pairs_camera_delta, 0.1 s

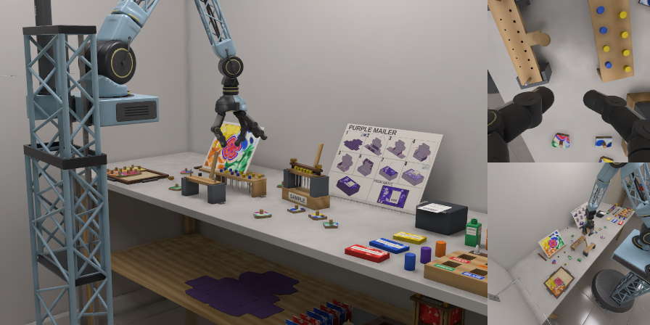R -49 -80 2327, 0 98 20, 91 -8 41, 32, tips 0 -29 176, 30 124 157, 0 27 178, -30 124 157. Camera 583, 0 -98 -19

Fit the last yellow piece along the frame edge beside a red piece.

position x=+54 y=+9 z=-50 rotation rx=+0.0 ry=+10.4 rz=+1.5 grip=+1 thumb thumb_x=+0 thumb_y=+0 thumb_z=+0 index index_x=+0 index_y=+0 index_z=+0 middle middle_x=+0 middle_y=+0 middle_z=+0 ring ring_x=+0 ring_y=+0 ring_z=+0
